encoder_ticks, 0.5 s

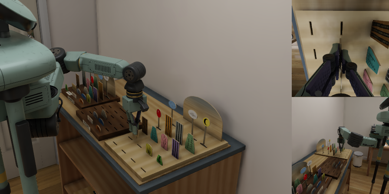R joints -56 104 79 128 73 90 26, 587 -66 93, 0 0 -100, 99 -16 0, 3. Torso joints 618. Base. Camera -196 -957 784, 62 66 -42, 73 -68 1
1411,3226,2947,3501,2873,3071,2349,3,618,0,0,2048

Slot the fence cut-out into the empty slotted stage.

1213,3195,2900,3482,2872,3135,2568,0,618,0,0,2048
